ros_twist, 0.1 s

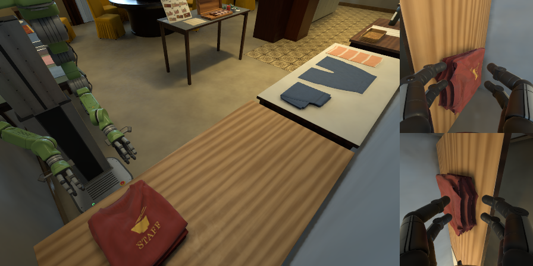R 517 -86 915, 87 1 -50, -50 -1 -87, 54, tips 19 -35 147, 18 35 146, -18 35 147, -18 -36 147. L 573 169 965, 88 1 -48, 48 1 88, 70, tips 19 43 146, 18 -43 147, -18 -43 147, -18 43 146. Base. Camera 1213 13 1694, -50 49 -71, 71 70 -2

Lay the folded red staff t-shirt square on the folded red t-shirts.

right_twist: {linear: {x: -0.003, y: 0.001, z: 0.001}, angular: {x: 0.00, y: 0.00, z: 0.00}}
right_gripper: {position: 0.055}
right_thumb: {thumb_x: 0.000, thumb_y: 0.000, thumb_z: 0.000}
right_index: {index_x: 0.000, index_y: 0.000, index_z: 0.000}
right_middle: {middle_x: 0.000, middle_y: 0.000, middle_z: 0.000}
right_ring: {ring_x: 0.000, ring_y: 0.000, ring_z: 0.000}
left_twist: {linear: {x: -0.003, y: 0.000, z: 0.002}, angular: {x: 0.00, y: 0.00, z: 0.00}}
left_gripper: {position: 0.070}
left_thumb: {thumb_x: 0.000, thumb_y: 0.000, thumb_z: 0.000}
left_index: {index_x: 0.000, index_y: 0.000, index_z: 0.000}
left_middle: {middle_x: 0.000, middle_y: 0.000, middle_z: 0.000}
left_ring: {ring_x: 0.000, ring_y: 0.000, ring_z: 0.000}
cmd_vel: {linear: {x: -0.223, y: 0.000}, angular: {z: -0.01}}
